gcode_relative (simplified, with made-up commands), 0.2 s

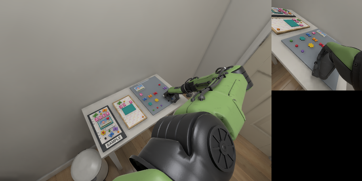R 226 -614 9, -1 18 -98, 100 0 -1, 8, tips 18 30 107, 18 64 108, 6 43 75, -10 41 66. Base. Head -51 48. Camera 99 -62 689, 42 -52 -75, -78 -63 0

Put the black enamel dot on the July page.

G91 G1 X3.4 Y0.4 Z-7.9 A-1.9 B-0.2 C-1.1 S8.2
